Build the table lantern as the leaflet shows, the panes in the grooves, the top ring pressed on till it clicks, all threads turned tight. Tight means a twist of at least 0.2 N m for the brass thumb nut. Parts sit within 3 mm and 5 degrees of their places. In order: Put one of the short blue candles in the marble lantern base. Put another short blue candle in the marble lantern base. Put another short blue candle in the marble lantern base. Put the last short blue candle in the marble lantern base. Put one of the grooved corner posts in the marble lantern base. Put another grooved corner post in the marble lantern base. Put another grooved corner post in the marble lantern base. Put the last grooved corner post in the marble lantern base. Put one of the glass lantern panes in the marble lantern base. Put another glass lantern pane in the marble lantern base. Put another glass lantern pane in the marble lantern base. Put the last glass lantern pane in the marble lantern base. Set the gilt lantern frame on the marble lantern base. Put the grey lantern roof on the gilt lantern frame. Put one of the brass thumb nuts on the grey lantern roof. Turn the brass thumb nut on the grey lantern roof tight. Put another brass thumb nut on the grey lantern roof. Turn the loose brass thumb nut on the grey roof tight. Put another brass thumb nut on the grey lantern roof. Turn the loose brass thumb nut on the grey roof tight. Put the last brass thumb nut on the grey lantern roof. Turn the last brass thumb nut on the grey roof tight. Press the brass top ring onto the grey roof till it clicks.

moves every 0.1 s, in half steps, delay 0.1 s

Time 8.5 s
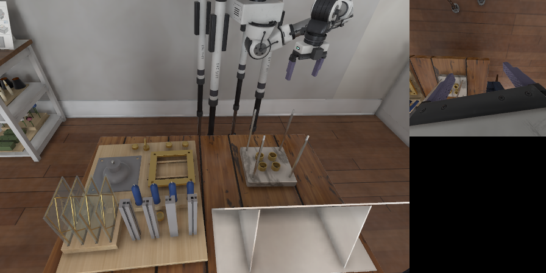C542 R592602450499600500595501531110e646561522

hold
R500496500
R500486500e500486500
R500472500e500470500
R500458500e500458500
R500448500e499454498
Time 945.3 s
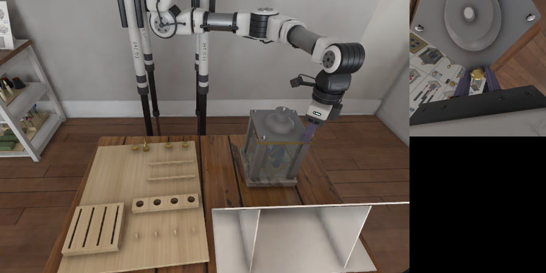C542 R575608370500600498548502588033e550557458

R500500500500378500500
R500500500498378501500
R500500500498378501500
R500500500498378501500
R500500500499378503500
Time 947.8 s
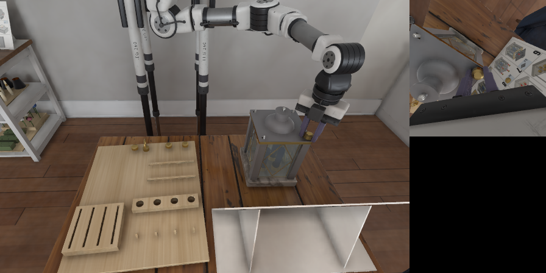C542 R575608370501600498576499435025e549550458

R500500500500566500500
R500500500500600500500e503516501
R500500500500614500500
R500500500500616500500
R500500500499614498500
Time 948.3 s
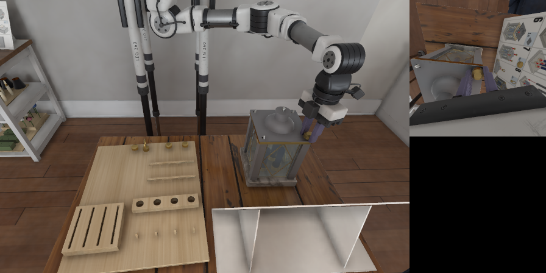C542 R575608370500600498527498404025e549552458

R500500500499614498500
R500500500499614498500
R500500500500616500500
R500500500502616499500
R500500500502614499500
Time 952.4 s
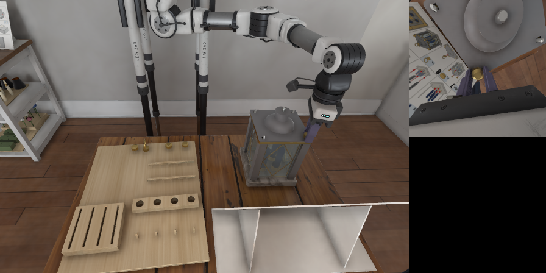C542 R575608370500600498527502596025e549556458

R500500500502554499500
hold
R500500500500506500500
hold
hold
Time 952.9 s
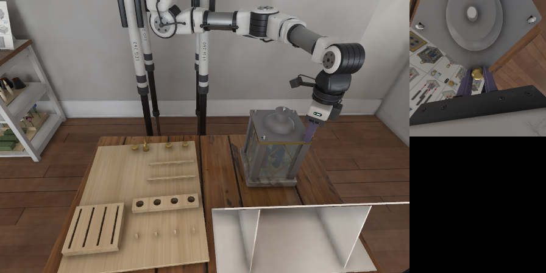C542 R575608370501600498555501584025e549556458

R500500500500502500516
hold
hold
hold
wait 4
R500474500e499494498
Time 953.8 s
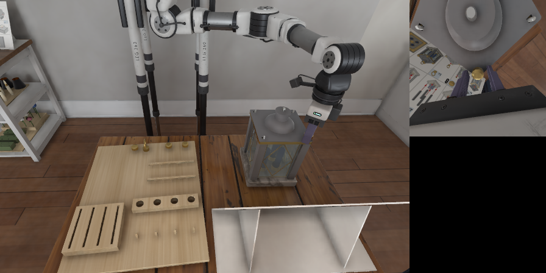C542 R575608370501600498555501583041e549556458

R497446502500500500503
R480422505
R458420512
R426428517500498500500
R401446526500496500500
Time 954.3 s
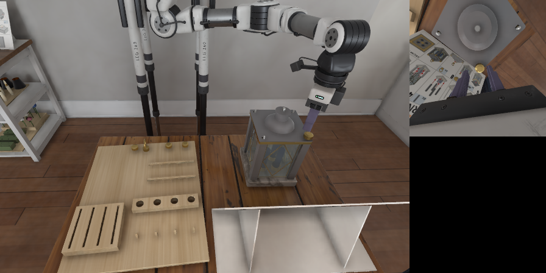C542 R571595371501600498556501583042e549550459

R381474528500496500500
R373500531501496502500
R371530530501496502500
R371546530501496502500
R372556529501496502500
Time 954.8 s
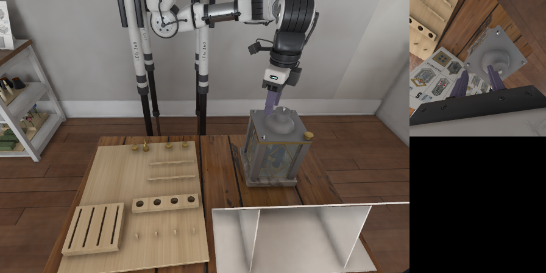C542 R542591379501600498553501585044e551546469

R374558528501496502500
R374558528
R374558528499496503500
R374558528
R372558529501496502500
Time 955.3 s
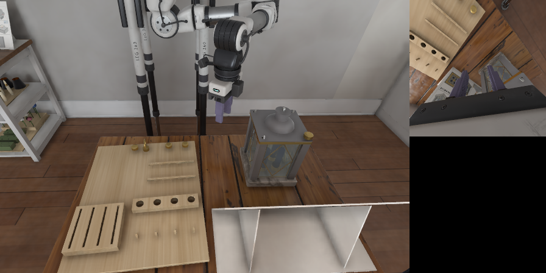C542 R510605387501600499550501587044e551550468

R372558529501496502500
R374558528
R375556530499496503500
R375556530e472528416
R374556528500496500500e465534404
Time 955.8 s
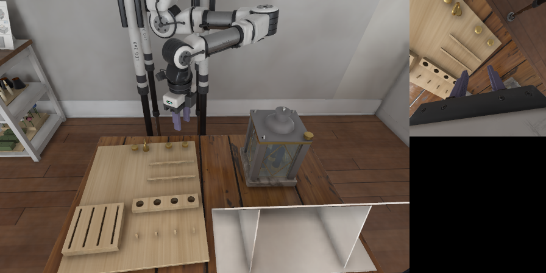C542 R479619395500600500547500588044e548555453

R374556528500496500500
R374556528499496503500
R377556529499496503500
R389556526
R408558521500498500500
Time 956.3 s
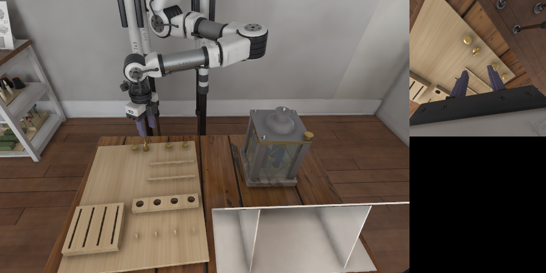C542 R447634403500600500544500590044e534563427

R443564514501498502500
R474564507e475546482
R494544501
R498518501
hold
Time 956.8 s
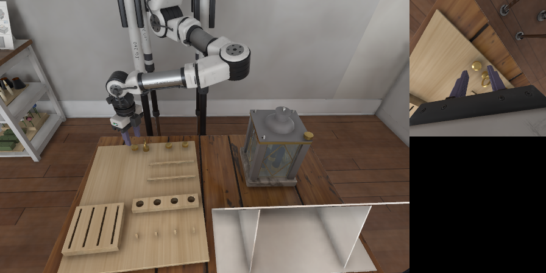C542 R434649407499600501543500590044e523574416

hold
R502500499
hold
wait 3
R501520497
R500542496
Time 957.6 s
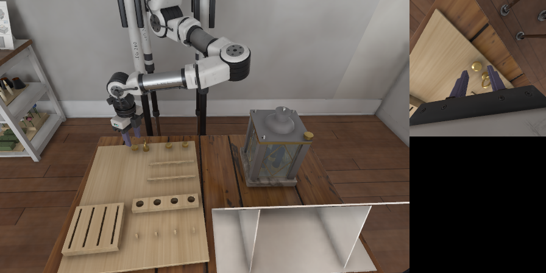C542 R434649407499600501543500590044e523574416

R500552496
R499544498
R500526500
R500510500
hold
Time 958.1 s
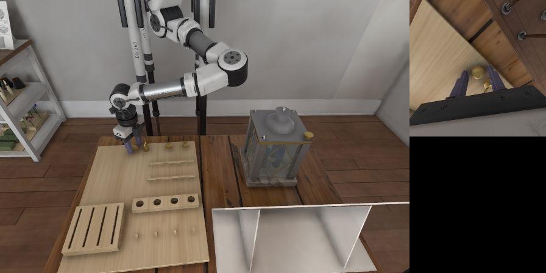C542 R434659406499600501543500590044e522578416

R500500500500500500460
R500500500500500500460
R500500500500500500460
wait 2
R500500500500500500471
hold
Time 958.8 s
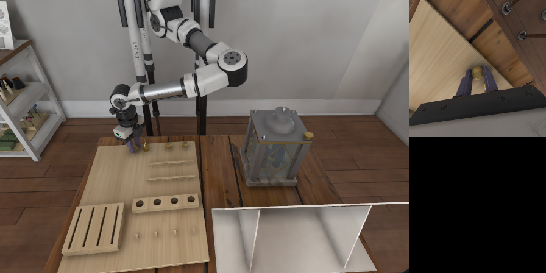C542 R434659406499600500543500590025e522578416

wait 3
R500474500
R500444500
R503416498500496500500e512462504
R510408496500490500500
R524424493500474500500
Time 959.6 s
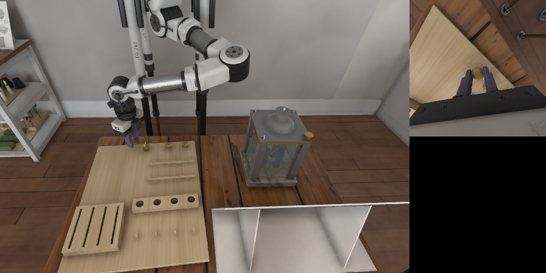C542 R434649406499600500542500591025e523574416

R538448489500458500500
R556464484502440499500
R569466479500426500500
R574466476500418500500
R575468477500418500500
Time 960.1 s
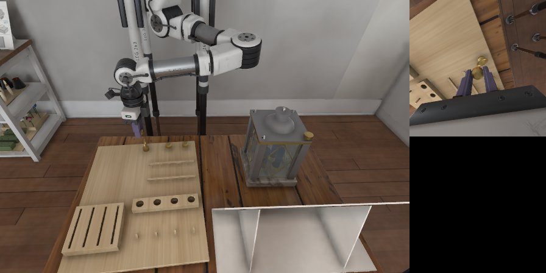C542 R445635402499600500502500600025e532567425

R575468477500418500500
R574466476500418500500e537488557
R575466477500418500500e533492555
R575466477500418500500
R575466477500416500500
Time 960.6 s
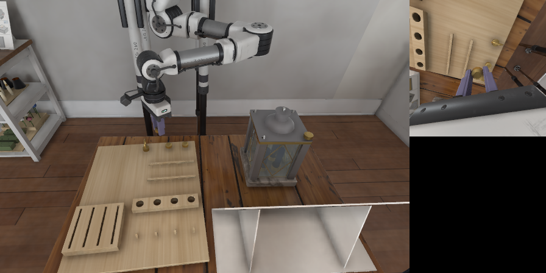C542 R464627396499600500435499576025e543564441

R575466477500416500500
R574466476499418498500
R574466476499418498500
R574466476500418500500
R574466478500418500500
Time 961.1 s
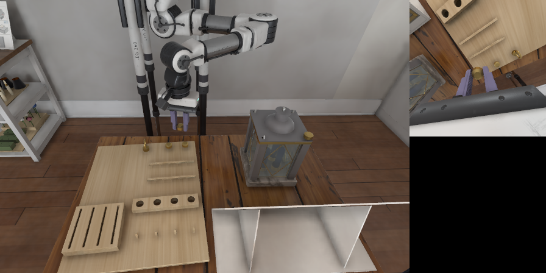C542 R482618389499600499401500513025e548559453

R574466478500418500500
R574468478500418500500
R575468477500418500500
R575466477500418500500e503480520
R574466476499418498500e501482513
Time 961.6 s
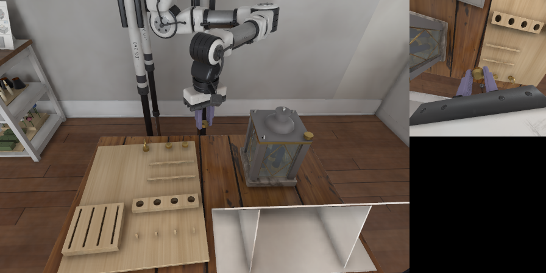C542 R501610383499600500418499443025e550553460

R572466477500418500500
R572466477500418500500
R574466478500418500500
R574466478499418498500
R572468477499416498500
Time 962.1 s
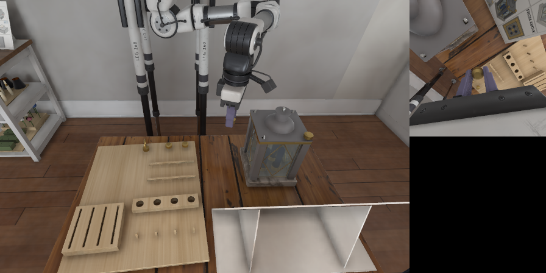C542 R520601377499600500476499403025e550547463

R572468477500418500500
R571468478498420501500
R563474480500430500500
R549486484500444500500
R531512490499464498500
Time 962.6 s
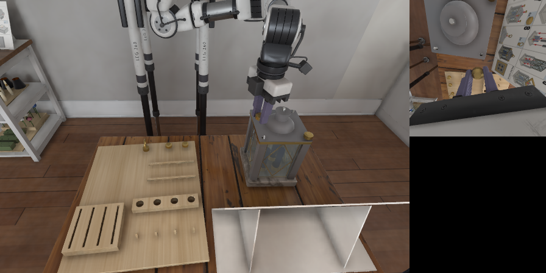C542 R538593371499600499545499411025e548542461

R517532494499480498500
R506530499
R502512499500498500500
R500502500
hold
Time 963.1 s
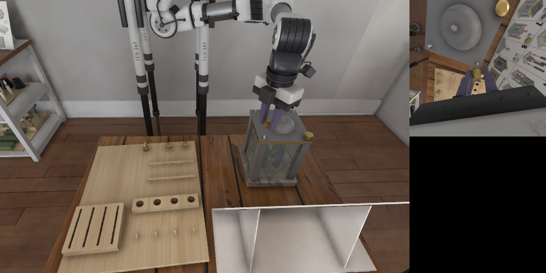C542 R543597369500600499560499420025e548543460

hold
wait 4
R500522500
R498544501
R498550501
R500538500
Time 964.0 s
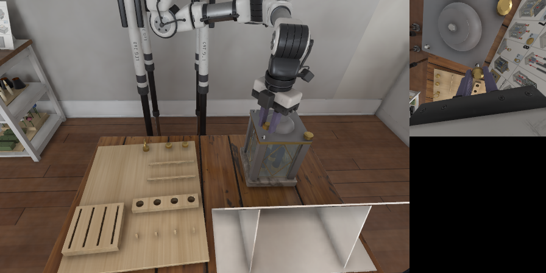C542 R543601369500600499560499420025e548545460

R500530500
R500524500
R499514498
hold
hold
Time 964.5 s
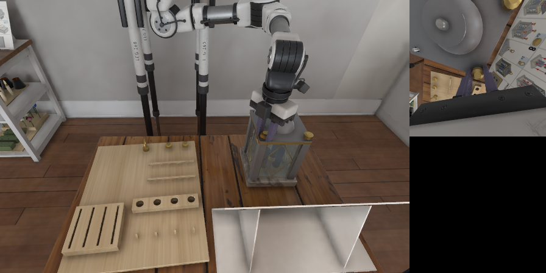C542 R543608369500600499560499420025e549548460

R498508501500548500500e503516501
R498508501500598500500e503522498
R498508501500624500500e503522498
R500508500500626500500e503516501
R499508498500626500500e502514499
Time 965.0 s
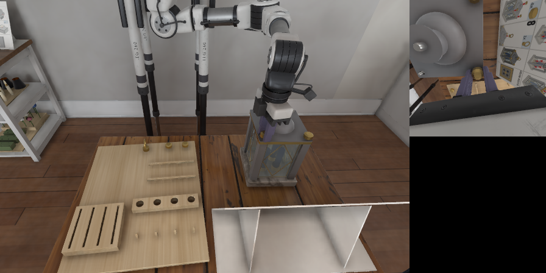C542 R543608369500600499511499401025e550551460

R499508498500628500500e502514499
R499508498500628500500e502516499
R499508498500628500500e502516499
R499508498500626500500e502516499
R499508498500628500500e502516499
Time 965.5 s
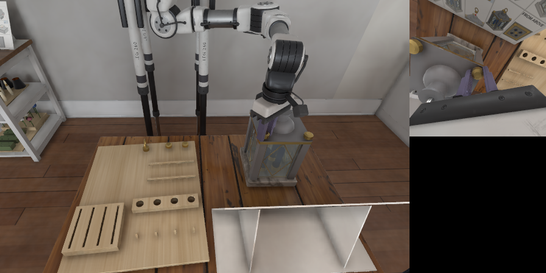C542 R543608370500600499417499445025e550553460

R499506498500628500500
R499506498500628500500
R499506498502626499500
R496508498502626499500
R496508498500628500500
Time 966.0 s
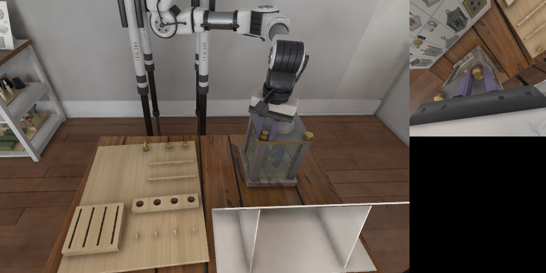C542 R543608370500600499413500549025e550556460

R496508498500628500500
R497506499500628500500
R497506499500628500500
R497506499500628500500e501514497
R497506499500628500500
